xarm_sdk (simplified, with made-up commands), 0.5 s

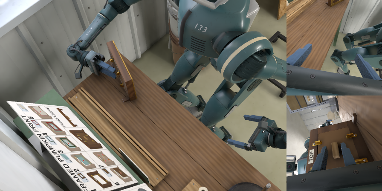R 405 -140 82, -46 89 0, 0 0 -100, 34. L 124 343 105, 38 -74 -56, -91 -41 -7, 110. Base. Camera 574 649 1307, -16 -45 -88, -87 49 -9
right.set_servo_cartesian([404.6, -140.4, 81.9, -90.1, 0.0, 27.3])
right.set_gripper_position(262)
left.set_servo_cartesian([123.8, 343.1, 105.4, -172.5, -55.9, -71.9])
left.set_gripper_position(850)
base.move(0.0, 0.0, 0.0)

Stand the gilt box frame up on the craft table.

right.set_servo_cartesian([422.7, -176.4, 143.8, -90.0, -0.1, 27.3])
left.set_servo_cartesian([123.8, 343.1, 105.5, -172.5, -55.9, -71.9])
